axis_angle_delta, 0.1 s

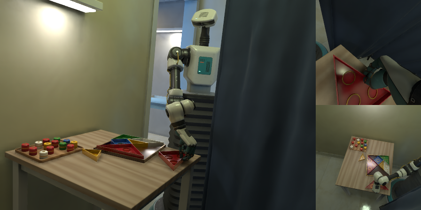R 493 -172 826, -9 -17 -98, 47 86 -20, 2, tips 15 37 124, 24 54 126, 6 54 126, -10 40 66, -21 39 60. Base. Camera 1536 -411 1206, -99 9 -14, 8 99 9

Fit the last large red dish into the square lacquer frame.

position: 0.0 0.0 0.0; gripper: 0.0; thumb: 0.0 0.5 -0.1; index: 0.0 -0.4 0.0; middle: 0.0 -0.2 0.0; ring: 0.0 0.0 0.0; little: 0.0 0.0 0.0
base: 0.0 0.0 0.0
